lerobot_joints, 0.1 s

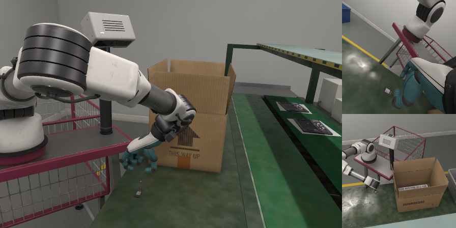R joints -2 68 71 116 -43 83 -124, 514 195 75, 0 0 -100, -71 -71 0, 21, tips 17 22 107, 17 72 108, 6 44 74, -10 40 66. Camera 1128 -151 496, -76 57 -31, 58 81 5
{"j1.pos": -1.9, "j2.pos": 67.8, "j3.pos": 71.1, "j4.pos": 115.7, "j5.pos": -43.1, "j6.pos": 82.8, "j7.pos": -123.8, "grip.pos": 22, "thumb_x.pos": 16.7, "thumb_y.pos": 22.0, "thumb_z.pos": 106.8, "index_x.pos": 16.7, "index_y.pos": 71.8, "index_z.pos": 107.8, "middle_x.pos": 6.4, "middle_y.pos": 43.8, "middle_z.pos": 73.9, "ring_x.pos": -9.8, "ring_y.pos": 40.3, "ring_z.pos": 65.7}

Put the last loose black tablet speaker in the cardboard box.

{"j1.pos": -2.2, "j2.pos": 68.2, "j3.pos": 70.5, "j4.pos": 115.8, "j5.pos": -43.7, "j6.pos": 82.3, "j7.pos": -123.7, "grip.pos": 22, "thumb_x.pos": 16.7, "thumb_y.pos": 21.8, "thumb_z.pos": 106.8, "index_x.pos": 16.8, "index_y.pos": 71.8, "index_z.pos": 107.8, "middle_x.pos": 6.5, "middle_y.pos": 43.8, "middle_z.pos": 73.5, "ring_x.pos": -9.8, "ring_y.pos": 40.6, "ring_z.pos": 65.9}
